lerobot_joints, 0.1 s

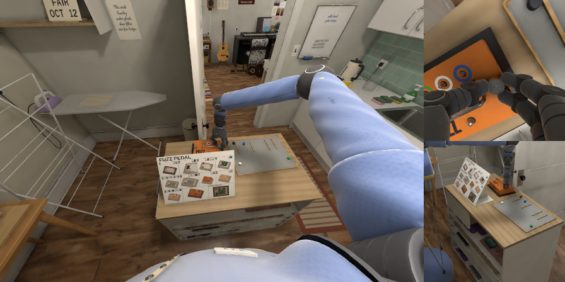R joints 90 26 -118 86 -62 1 -81, 820 -155 80, 0 0 -100, -63 -78 0, 14, tips 0 -19 174, 15 18 177, -15 16 176. Torso joints 873. Base. Camera 138 -15 869, 68 -9 -73, -13 -99 0
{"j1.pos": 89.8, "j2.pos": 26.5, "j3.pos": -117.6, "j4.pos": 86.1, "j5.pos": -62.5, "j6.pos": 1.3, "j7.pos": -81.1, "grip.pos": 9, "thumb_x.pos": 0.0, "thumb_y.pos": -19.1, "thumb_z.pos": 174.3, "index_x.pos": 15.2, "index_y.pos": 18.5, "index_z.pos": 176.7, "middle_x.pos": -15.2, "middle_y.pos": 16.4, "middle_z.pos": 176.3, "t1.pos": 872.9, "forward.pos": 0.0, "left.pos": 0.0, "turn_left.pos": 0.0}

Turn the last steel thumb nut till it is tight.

{"j1.pos": 87.6, "j2.pos": 27.4, "j3.pos": -113.8, "j4.pos": 85.6, "j5.pos": -65.1, "j6.pos": -0.4, "j7.pos": -58.2, "grip.pos": 0, "thumb_x.pos": 0.0, "thumb_y.pos": 0.0, "thumb_z.pos": 166.2, "index_x.pos": 15.2, "index_y.pos": 0.7, "index_z.pos": 170.1, "middle_x.pos": -15.2, "middle_y.pos": 0.3, "middle_z.pos": 170.2, "t1.pos": 873.8, "forward.pos": 0.0, "left.pos": 0.0, "turn_left.pos": 0.0}
